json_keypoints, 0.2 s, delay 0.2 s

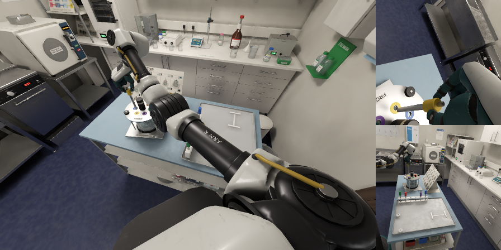R 668 10 325, 20 -4 -98, 16 99 -1, 7, tips 15 31 124, 15 61 125, 7 45 63, -10 43 56, -22 42 51. Base. Head -25 50. Camera 64 -34 688, 58 -27 -77, -42 -91 0
{"arm": {"points": [644.7, 15.3, 442.1, 666.1, -3.0, 324.7, 670.4, 24.0, 324.4], "thumb": [14.8, 30.6, 124.2], "index": [15.5, 60.7, 125.4], "middle": [7.0, 45.2, 62.5], "ring": [-10.0, 43.2, 55.8], "little": [-21.8, 41.6, 50.9]}, "base": [0.0, 0.0, 0.000], "head": [-0.437, 0.871]}

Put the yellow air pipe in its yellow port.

{"arm": {"points": [647.3, 18.0, 421.6, 670.1, 3.9, 304.2, 673.1, 23.7, 304.2], "thumb": [16.7, 44.7, 120.2], "index": [17.5, 47.4, 121.1], "middle": [6.9, 45.2, 62.4], "ring": [-10.1, 43.5, 55.6], "little": [-21.1, 41.0, 50.9]}, "head": [-0.435, 0.872]}
